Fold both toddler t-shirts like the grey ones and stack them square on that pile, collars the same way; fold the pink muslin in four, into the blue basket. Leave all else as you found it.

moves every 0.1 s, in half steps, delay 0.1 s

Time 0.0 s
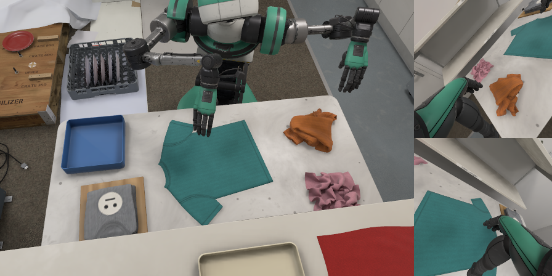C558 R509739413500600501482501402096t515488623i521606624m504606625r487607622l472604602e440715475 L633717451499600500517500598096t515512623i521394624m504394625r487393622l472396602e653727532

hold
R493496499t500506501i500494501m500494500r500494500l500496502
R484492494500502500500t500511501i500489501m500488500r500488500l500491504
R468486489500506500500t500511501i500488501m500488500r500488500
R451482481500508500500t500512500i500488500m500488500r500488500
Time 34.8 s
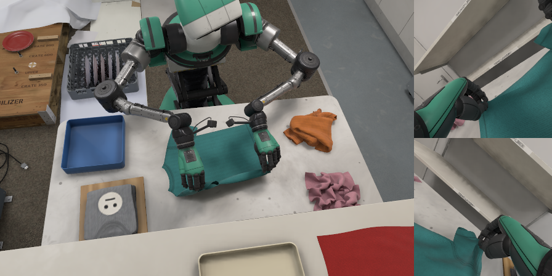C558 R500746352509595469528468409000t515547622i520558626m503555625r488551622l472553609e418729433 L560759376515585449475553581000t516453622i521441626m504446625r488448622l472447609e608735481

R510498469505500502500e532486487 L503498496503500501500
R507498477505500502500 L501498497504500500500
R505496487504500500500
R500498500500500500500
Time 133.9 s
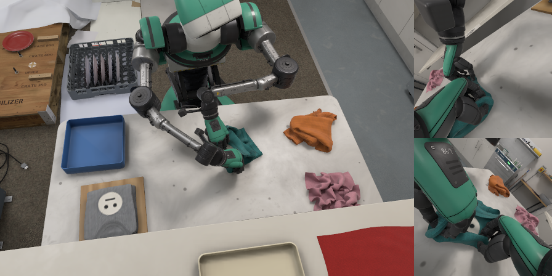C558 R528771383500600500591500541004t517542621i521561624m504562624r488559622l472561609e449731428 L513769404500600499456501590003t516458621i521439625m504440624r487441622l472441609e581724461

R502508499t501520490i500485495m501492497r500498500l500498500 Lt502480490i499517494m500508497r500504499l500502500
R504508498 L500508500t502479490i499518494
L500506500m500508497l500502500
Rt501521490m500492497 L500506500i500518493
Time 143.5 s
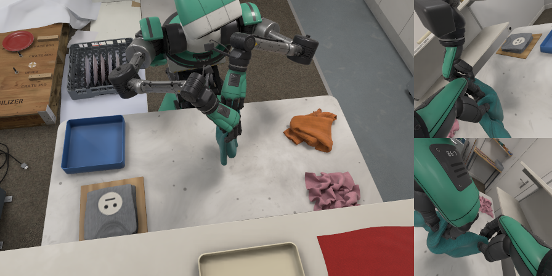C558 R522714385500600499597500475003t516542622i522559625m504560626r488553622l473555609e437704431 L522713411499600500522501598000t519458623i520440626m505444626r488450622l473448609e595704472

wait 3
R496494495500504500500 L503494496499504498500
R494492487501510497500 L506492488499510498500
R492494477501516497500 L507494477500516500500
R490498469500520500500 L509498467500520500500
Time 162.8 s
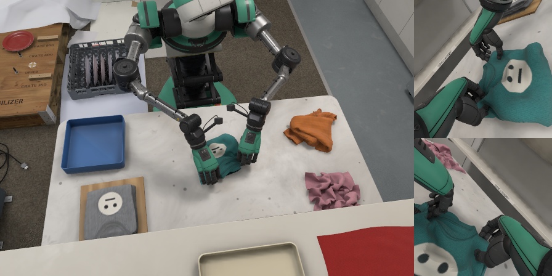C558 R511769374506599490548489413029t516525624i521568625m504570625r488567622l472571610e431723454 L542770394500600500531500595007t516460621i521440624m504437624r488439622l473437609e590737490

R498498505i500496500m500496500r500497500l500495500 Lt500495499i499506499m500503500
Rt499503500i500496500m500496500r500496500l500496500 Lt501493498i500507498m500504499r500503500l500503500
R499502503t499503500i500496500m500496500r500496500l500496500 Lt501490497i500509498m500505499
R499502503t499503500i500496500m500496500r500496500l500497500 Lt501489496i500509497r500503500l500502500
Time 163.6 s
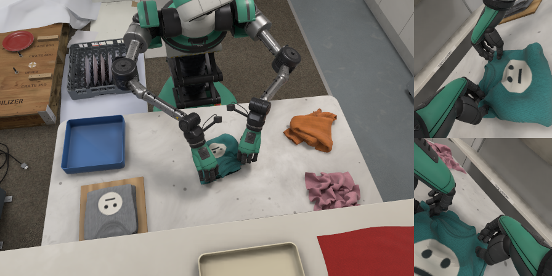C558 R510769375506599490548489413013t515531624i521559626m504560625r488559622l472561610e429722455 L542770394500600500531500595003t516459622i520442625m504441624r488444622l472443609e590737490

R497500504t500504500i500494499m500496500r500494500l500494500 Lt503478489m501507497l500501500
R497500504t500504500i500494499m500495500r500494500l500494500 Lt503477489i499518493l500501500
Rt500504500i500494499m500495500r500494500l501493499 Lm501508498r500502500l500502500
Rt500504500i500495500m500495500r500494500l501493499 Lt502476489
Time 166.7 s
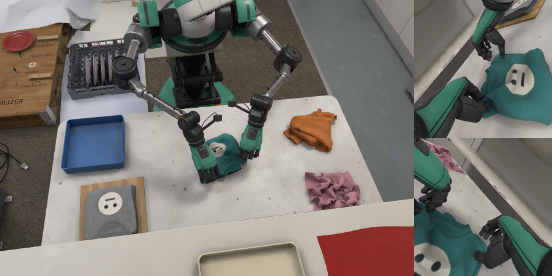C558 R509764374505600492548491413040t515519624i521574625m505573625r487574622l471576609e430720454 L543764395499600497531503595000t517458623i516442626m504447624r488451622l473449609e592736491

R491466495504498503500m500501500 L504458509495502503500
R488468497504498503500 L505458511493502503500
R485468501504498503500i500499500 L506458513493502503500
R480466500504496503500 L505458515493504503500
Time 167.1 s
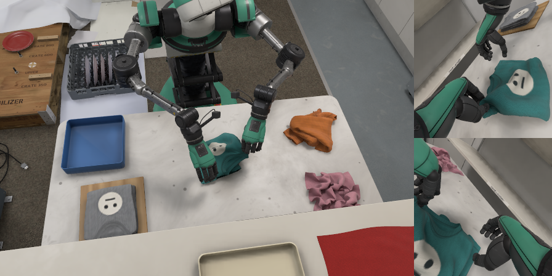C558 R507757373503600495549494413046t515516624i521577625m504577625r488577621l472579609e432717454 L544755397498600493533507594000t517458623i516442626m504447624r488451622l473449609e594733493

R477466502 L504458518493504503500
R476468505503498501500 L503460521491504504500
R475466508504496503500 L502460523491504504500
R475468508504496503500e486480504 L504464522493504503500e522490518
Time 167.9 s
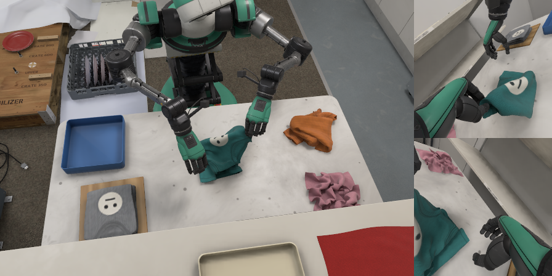C558 R497745375500600500553500415046t515516624i521577625m504577625r488577621l472579609e426711456 L545739404492598482537520591000t518458623i516442626m504447624r488451622l473449609e602731499

L499496503
hold
hold
hold
L501500502498500501500
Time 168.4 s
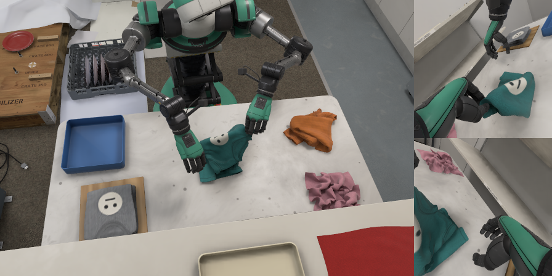C558 R496744375499600500553501415046t515516624i521577625m504577625r488577621l472579609e426711456 L545738405492598482537520591000t518458623i516442626m504447624r488451622l473449609e602731499

Rt500498500i500503500m500503500r500503500l500503500
R507500501500498500500 L500500500
R519500502500494500500i500502500m500502500l500502500
R533502504500490500500
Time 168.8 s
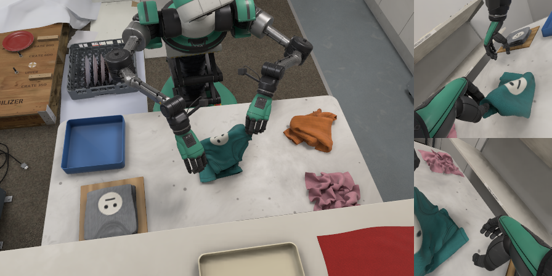C558 R497744375499600500554501416049t515515624i521579625m504579625r488580621l472582609e427711456 L545738405492598481537521590000t518458623i516442626m504447624r488451622l473449609e603731500

R544504508501486502500
R551508509501482502500
R553512508503480501500
R550514507503480501500
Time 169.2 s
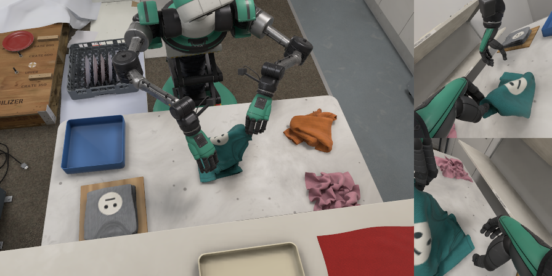C558 R507745377498600501564502423050t515515624i521579625m504579625r488580621l472582609e433712455 L545738405492598481537521590000t518458623i516442626m504447624r488451622l473449609e602731500

R548516508501480502500
R544520508500478500500
R538522506500478500500
R531524505501480502500
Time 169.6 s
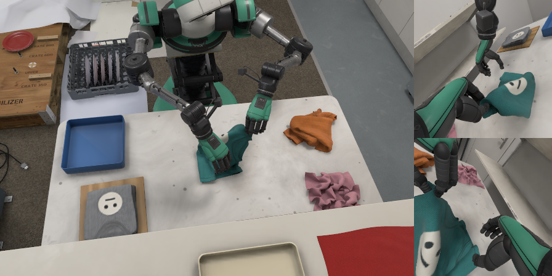C558 R517750379497600502575504434050t515515624i521579625m504579625r488580621l472582609e443714454 L545738405492598481537521590000t518458623i516442626m504447624r488451622l473449609e602731500

R527524505501482502500
R520526506501484502500
R515528504500488500500
R512534503
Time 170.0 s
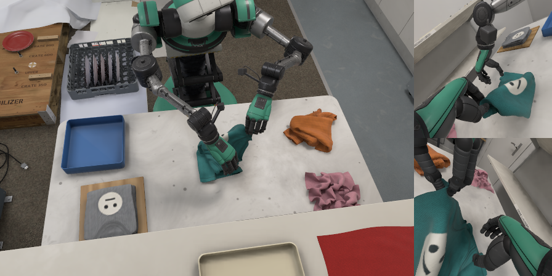C558 R522755380495600503583505445050t515515624i521579625m504579625r488580621l472582609e450717455 L545738405492598481537521590000t518458623i516442626m504447624r488451622l473449609e602731500

R511538504e501512497
R507540506
R504536503500500500500
R503528501
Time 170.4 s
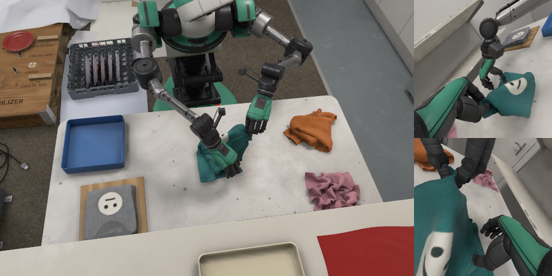C558 R524764380496600502584505446050t515515624i521579625m504579625r488580621l472582609e451720454 L545738405492598481537521590000t518458623i516442626m504447624r488451622l473449609e602731500

R503518501
R501508502
hold
hold
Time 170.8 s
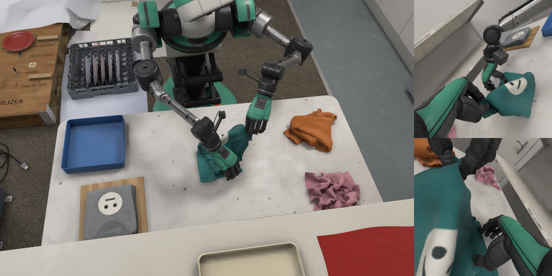C558 R524767381496600503584505446050t515515624i521579625m504579625r488580621l472582609e451723454 L545738405492598481537521590000t518458623i516442626m504447624r488451622l473449609e602731500

hold
R498500501t500502500i500499500r500495500l500495500
R496500502t500508499i500496500m500498500r500494500l500494500
R497498504t500505500i500495500m500495500r500496500l500496500
R497498504t500504500i500495500r500495500l500496500
R496498502t500503500i500495500m500495500
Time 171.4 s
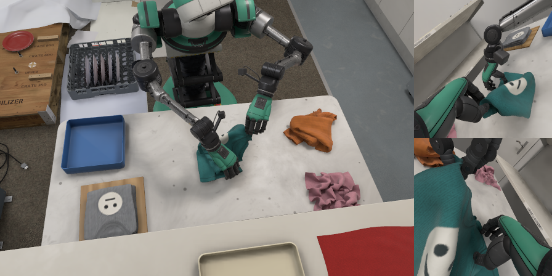C558 R524767381496600503584505446042t515520624i521576625m504577625r488575621l472577609e450723454 L545738405492598481537521590000t518458623i516442626m504447624r488451622l473449609e602731500

Rt500503500i500495500m500495500r500496500l500495500
R497498504t500503500i500495500m500495500r500496500l500496500
Rt500503500i500495500m500495500r500496500l500495500
R496500502t500503500i500495500m500495500r500496500l500496500
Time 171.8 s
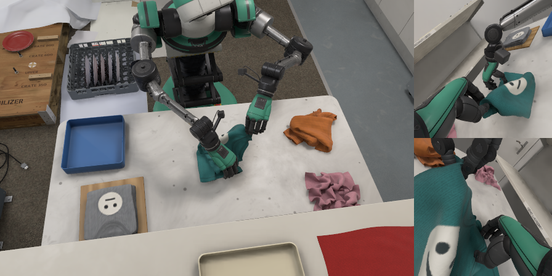C558 R523767381496600503584505446033t515523624i521570625m504571625r488571621l472572609e449723454 L545738405492598481537521590000t518458623i516442626m504447624r488451622l473449609e602731500

Rt500504500i500495500m500495500r500496500l500495500
R497498504i500496500m500495500r500496500
Rt500504500i500495500m500495500r500496500l501494500
R496498502t500504500i500496500m500495500r500496500
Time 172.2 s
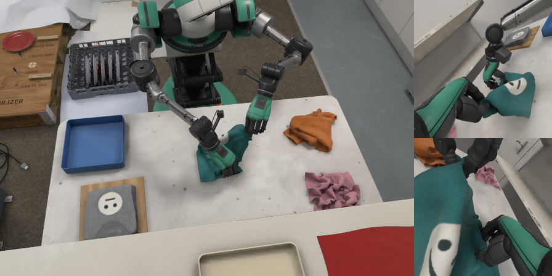C558 R523767382496600503584505446024t515526624i521564625m504565625r488566621l472567609e448723454 L545738405492598481537521590000t518458623i516442626m504447624r488451622l473449609e602731500

Rt500506500i500495500m500495500r500496500l500494500
R496500502i500496500m500495500r500496500
R497498504t500504500i500495500m500495500r500496500l500495500
R497498504t499504500i500495500m500495500r500496500l500494500
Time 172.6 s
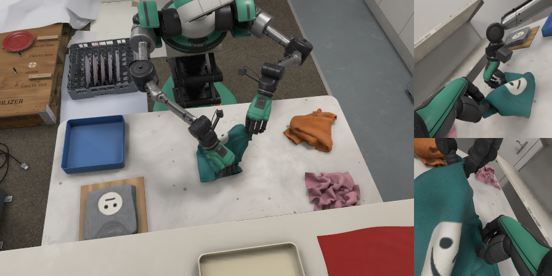C558 R522767382496600503584505446012t516532624i521559626m504559625r488561621l472560609e447723454 L545738405492598481537521590000t518458623i516442626m504447624r488451622l473449609e602731500

Rt499504500i500494500m500495500r500496500l500494500
Rt500504500i500494500m500495500r500496500l500494500
Rt500505500i500494499m500495500r500496500l500494500
Rt500505500i500494498m500495500r500496500
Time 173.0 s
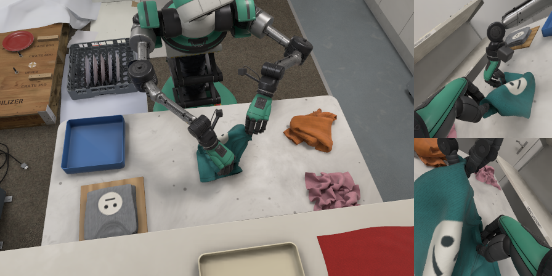C558 R522767382496600503584505446002t515536624i521553626m504553626r488556621l472554609e446723454 L545738405492598481537521590000t518458623i516442626m504447624r488451622l473449609e602731500

Rt500506500m500495500r500496500
Rt500507500r500496500
Rt501512496i499494498m500496498r500495500
Rt503525490i498486495m500492496
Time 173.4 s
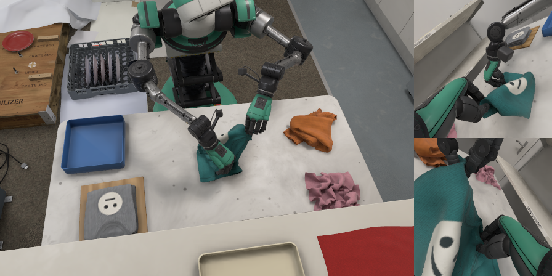C558 R522767382496600503584505446000t515537626i522551626m504549627r488551622l472549609e446723454 L545738405492598481537521590000t518458623i516442626m504447624r488451622l473449609e602731500

Rt505535482i497480491m501489493
Rt505536482i497479491
Rm502490494
hold
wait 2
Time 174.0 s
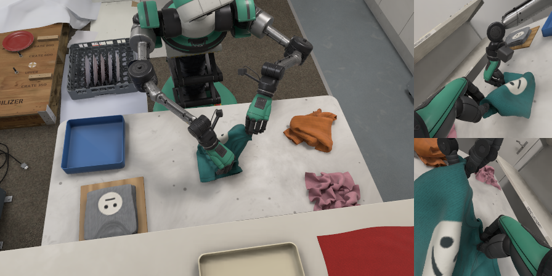C558 R522767382496600503584505446000t514539625i522551626m503548626r488547621l472549609e446723454 L545738405492598481537521590000t518458623i516442626m504447624r488451622l473449609e602731500

Ri497479490
R498498501
R498494501
R496488502
R495480503499502498500
R492474502498504496500
R490468502498504496500
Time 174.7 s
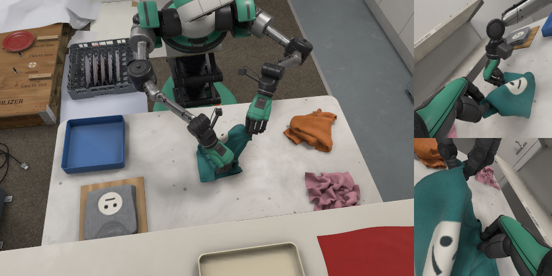C558 R521765382496600502584504445000t514539625i521551626m503548626r488547621l472549609e445722454 L545738405492598481537521590000t518458623i516442626m504447624r488451622l473449609e602731500

R489464505496502497500
R486462507496504495500
R486464509497504493500e467484500
R483466510497504493500
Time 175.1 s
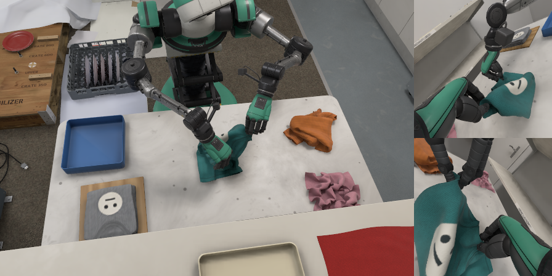C558 R519758383499600500582501443000t514539625i521551626m503548626r488547621l472549609e439720454 L545738405492598481537521590000t518458623i516442626m504447624r488451622l473449609e602731500

R481468511495506494500
R479470512494506492500
R478470515494506492500
R475470518494506492500
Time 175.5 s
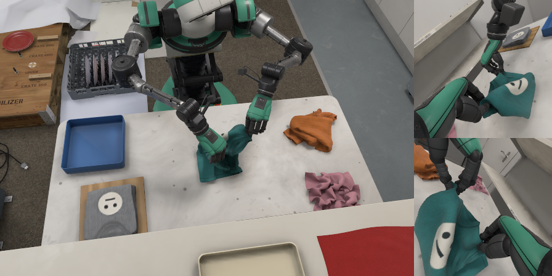C558 R515751385505600496580494440000t514539625i521551626m503548626r488547621l472549609e430718455 L545738405492598481537521590000t518458623i516442626m504447624r488451622l473449609e603731500

R475472521494506492500
R476476520495506494500
R477478517495504494500
R483484515497504495500
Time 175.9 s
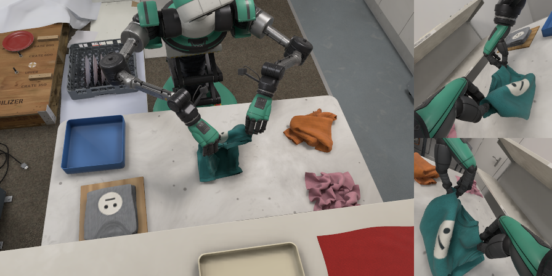C558 R510745389510599491576486437000t514539625i521551626m503548626r488547621l472549609e420717457 L545738405492598481537521590000t518458623i516442626m504447624r488451622l473449609e603731500

R487490510498502496500
R494494505
hold
hold
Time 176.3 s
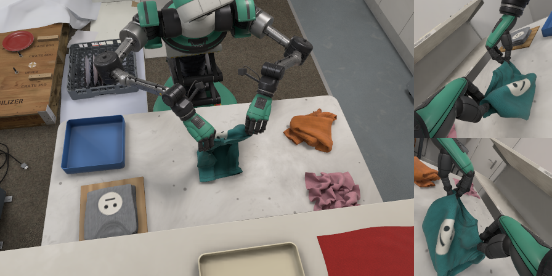C558 R507742391513598489575482436000t514539625i521551626m503548626r488547621l472549609e415717458 L545738405492598481537521590000t518458623i516442626m504447624r488451622l473449609e602731500

hold
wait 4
R494496505 L496496506
R485490511499500498500 L494492510500502500500
R475484518498498496500 L487488515498502501500
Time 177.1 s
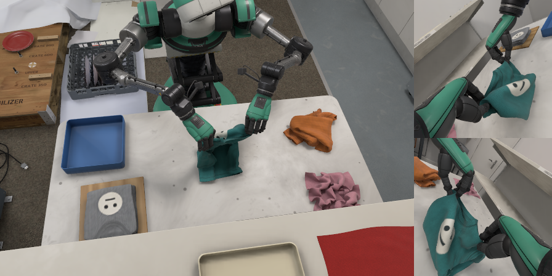C558 R506742391513598489575483436000t514539625i521551626m503548626r488547621l472549609e414717459 L544738406492598481538521590000t518458623i516442626m504447624r488451622l473449609e603731500

R466482523496496497500e460496519 L482488522496504502500
R460484528496494497500e454496524 L480488527496504502500
R457482531497494495500 L479488530496504502500
R458484533497494495500 L477490531496504502500
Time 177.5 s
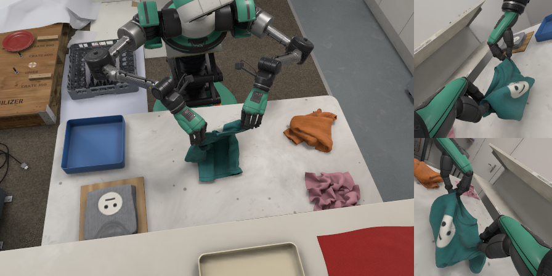C558 R499739396516598487576479439000t514539625i521551626m503548626r488547621l472549609e406717462 L541735410490597479540524589000t518458623i516442626m504447624r488451622l473449609e604731501

R460488532498494496500 L479492530496506502500
R464490531498494496500 L481494529496506502500
R466492532496494495500 L481496531496504502500
R469494532496494495500 L484496532496504502500
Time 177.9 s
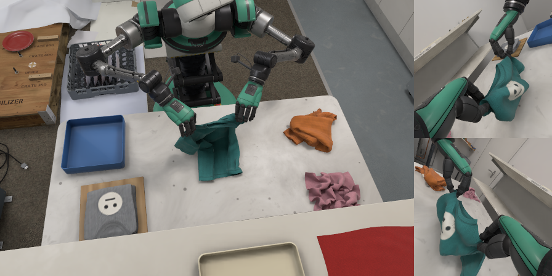C558 R491736403521597485578475442000t514539625i521551626m503548626r488547621l472549609e396718469 L536734417488596476543527586000t518457623i516441626m504447624r488451622l473449609e605731503

R472496533498494496500 L484496532496504502500
R478496533498494496500 L487498533496506502500
R480498532497492495500 L489500532496506502500
R482502533498492496500 L490502531497504504500
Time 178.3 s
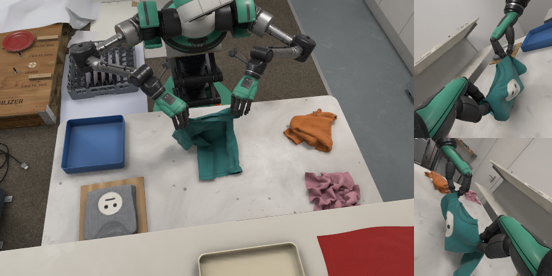C558 R485735410525596483579470447000t514539625i521552626m503548626r488547621l472549609e388720475 L532734423486595473546530584000t518457623i516441626m504447624r488451622l473449609e607733506

R485506534499494498500 L491506533499504503500
R489510534499496498500 L492510535498506501500e516500524
R489516534499494498500 L492516535498506501500
R489520534500494500500 L493520537497506504500
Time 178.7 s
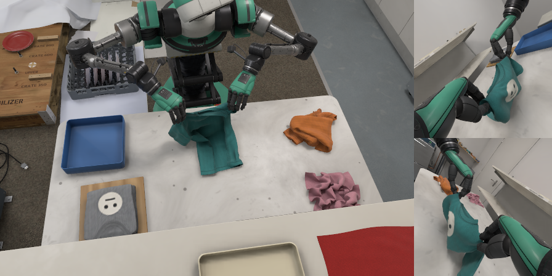C558 R483737417527595483581468451000t514540625i521552626m503548626r488547621l472549609e383721481 L530735430484594472548533581000t518457623i516441626m504447624r488451622l473449609e610733511

R489524534500494500500 L493524537
R491526533499494498500 L494526534498504501500t501474487
R491528533499494498500 L493528532496506502500
R492530530501494497500 L493528532496506502500
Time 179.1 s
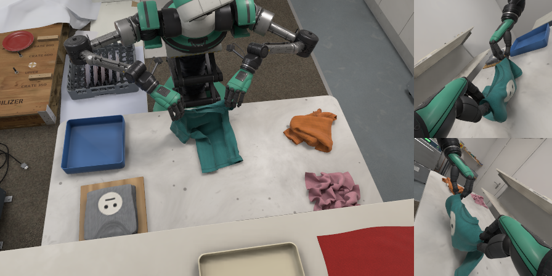C558 R481742424529594484583467455000t514540625i521552626m503548626r488547621l472549609e378723487 L528741438481594470551535579000t518457622i516441626m504447624r488451622l473449609e613735517

R493530528 L494528529499506503500i504524491m501507497l500501500
R492528526500496500500 L495528527499506503500
R493526523499494498500 L496528524498504501500t501474486r500501500
R492528521499494498500 L496526524498502501500t501473486
